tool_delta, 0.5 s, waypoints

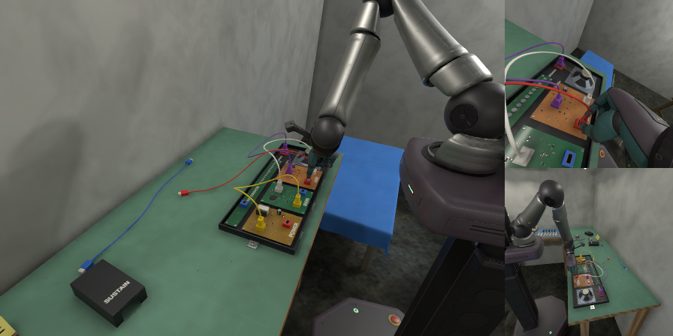R 205 496 779, -14 98 11, 46 -3 89, 4, tips 15 33 124, 16 60 126, 7 44 65, -10 42 58, -21 41 53. Base. Camera 557, 2 53 85, 100 -4 0

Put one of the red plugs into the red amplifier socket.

R499499506500502501496t500506498i501494498m500500500r500501500l500500500 B500500500
